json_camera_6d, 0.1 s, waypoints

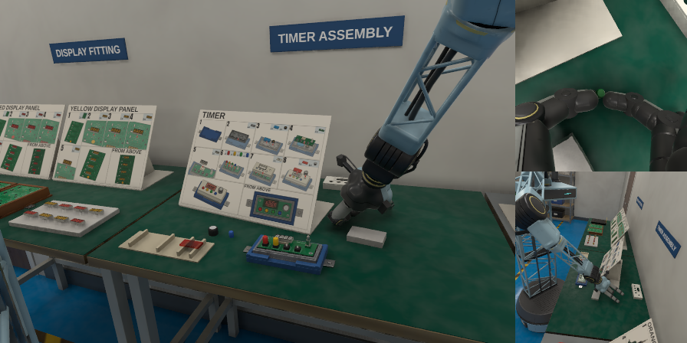R 238 115 898, -9 57 82, 85 -38 36, 5, tips 0 -16 158, 30 115 165, 0 12 160, -30 114 166. Base. Camera 1216, -5 -94 -34
{"arm": {"position": [0.238, 0.115, 0.898], "rotation": [-0.513, -0.729, 0.453, 0.854, -0.378, 0.358], "gripper": 0.005, "thumb": [0.000, -0.016, 0.158], "index": [0.030, 0.115, 0.165], "middle": [0.000, 0.012, 0.160], "ring": [-0.030, 0.114, 0.166]}, "base": [0.000, 0.000, 0.000]}

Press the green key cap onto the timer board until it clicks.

{"arm": {"position": [0.232, 0.105, 0.889], "rotation": [-0.513, -0.729, 0.453, 0.854, -0.379, 0.357], "gripper": 0.000, "thumb": [0.000, -0.011, 0.155], "index": [0.030, 0.106, 0.171], "middle": [0.000, 0.003, 0.156], "ring": [-0.030, 0.107, 0.170]}, "base": [0.000, 0.000, 0.000]}
